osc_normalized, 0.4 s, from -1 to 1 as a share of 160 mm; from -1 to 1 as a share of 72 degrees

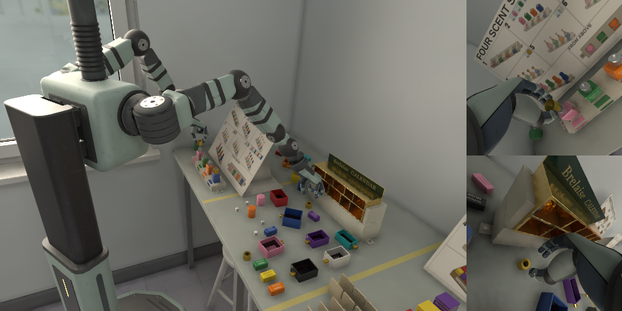R 535 -481 65, 0 0 -100, 26 -96 0, 33, tips 12 17 104, 20 62 105, 5 62 105, -8 34 55. L 556 68 119, -1 0 -100, -86 50 0, 19, tips 13 -22 104, 20 -53 106, 5 -53 105, -8 -34 52. Base. Camera -420 -781 708, 74 50 -46, 57 -82 2

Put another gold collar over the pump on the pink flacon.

[-0.002, -0.002, -0.095, 0.000, 0.000, 0.000, 0.19, 0.000, 0.000, 0.000, 0.000, 0.000, 0.000, 0.000, 0.000, 0.000, 0.000, 0.000, 0.000, 0.000, 0.000, 0.000, 0.000, 0.000, 0.000, 0.93, 0.001, -0.034, -0.008, -0.002, 0.008, -0.006, -0.002, 0.011, -0.006, 0.000, -0.006, -0.013, 0.000, 0.000, 0.000]
